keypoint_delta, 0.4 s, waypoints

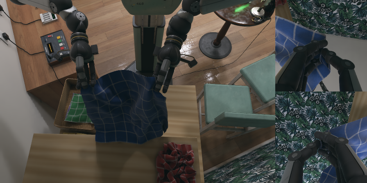R -187 570 260, 18 17 -97, 0 99 17, 0, tips 0 -9 145, 23 -5 144, 0 8 149, -23 -2 144. L 53 571 247, -34 17 -92, -2 -98 -18, 0, tips 0 9 145, 23 5 144, 0 -8 149, -23 4 144. Base. Camera 2008, -2 93 38, 100 3 0

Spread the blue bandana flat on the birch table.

R489477519506483500505483497t500511495i500500500m500487495r500500500 L512475519491484502491485499t500488494i500500500m500513494r500501500 B500500500
